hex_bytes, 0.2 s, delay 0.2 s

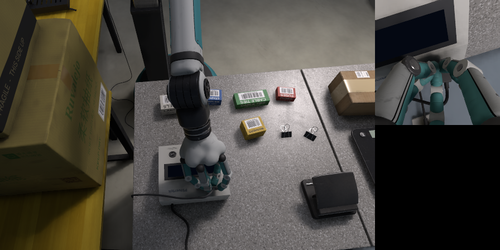R 47 599 153, 20 83 -53, 42 -56 -71, 12, tips 0 -8 144, 10 -1 147, 17 19 149, -6 6 149, -13 -4 145. Camera 683, -1 88 47, 100 1 0

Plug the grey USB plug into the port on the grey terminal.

800800800800800800FF48008008007F37FE801800800800800800800800800800
